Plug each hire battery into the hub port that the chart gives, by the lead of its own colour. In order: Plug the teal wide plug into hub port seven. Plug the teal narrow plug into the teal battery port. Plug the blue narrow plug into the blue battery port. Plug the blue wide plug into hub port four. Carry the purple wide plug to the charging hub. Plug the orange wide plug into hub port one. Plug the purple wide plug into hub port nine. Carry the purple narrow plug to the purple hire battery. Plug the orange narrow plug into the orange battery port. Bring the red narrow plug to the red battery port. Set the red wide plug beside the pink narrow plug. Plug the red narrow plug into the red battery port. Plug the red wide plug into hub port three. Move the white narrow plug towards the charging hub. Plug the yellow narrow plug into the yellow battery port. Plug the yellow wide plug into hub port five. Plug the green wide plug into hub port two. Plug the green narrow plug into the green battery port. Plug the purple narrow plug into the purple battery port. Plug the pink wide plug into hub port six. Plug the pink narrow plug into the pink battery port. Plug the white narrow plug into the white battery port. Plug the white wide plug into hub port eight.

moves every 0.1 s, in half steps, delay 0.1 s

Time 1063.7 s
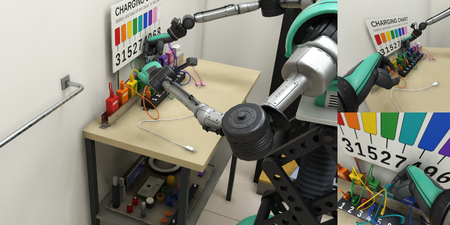C530 R488661624475589461408491539000t517536623i516557625m507545563r490543556l478542551e604598630 L499645541516580558551543426014t515474624i515432625m507457574r490460566l478461559e547615425

hold
R501514502
hold
hold
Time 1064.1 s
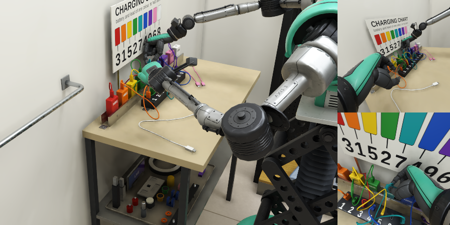C530 R488661624475589461409491539000t517537623i516558625m507545563r490543556l478542551e604599630 L499645541516580558551543426014t515474624i515432625m507457574r490460566l478461559e547615425

Rt501531485
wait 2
R502518499t501532484i507466481
R503522497
R503522501
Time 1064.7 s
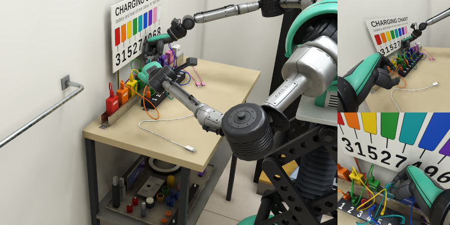C530 R488662624475589461409491539000t517537623i516558625m507545563r490543556l478542551e604599630 L499645541516580558551543426014t515474624i515432625m507457574r490460566l478461559e547615425

R503522503
R504522500
R505522496
R506524498
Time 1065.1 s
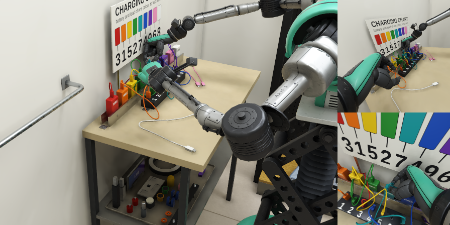C530 R488662623474588461409491539000t517537623i516558625m507545563r490543556l478542551e604599630 L499645541516580558551543426014t515474624i515432625m507457574r490460566l478461559e547615425

hold
R504524500
hold
hold
